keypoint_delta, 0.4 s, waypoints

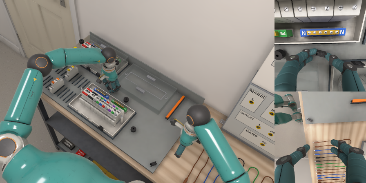R 228 924 429, 0 100 1, 60 -1 80, 55, tips 0 -37 146, 12 36 147, -12 36 147. L -81 1096 835, 0 100 -1, -75 0 66, 25, tips 0 20 145, 12 -16 147, -12 -28 147. Base. Camera 1126, 4 80 60, 100 -6 0

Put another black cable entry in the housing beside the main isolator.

R500500500497500496503500504t500501500i500500500m500500500 L500475500496499503503499497t500501500i500501500m500500500 B500500500
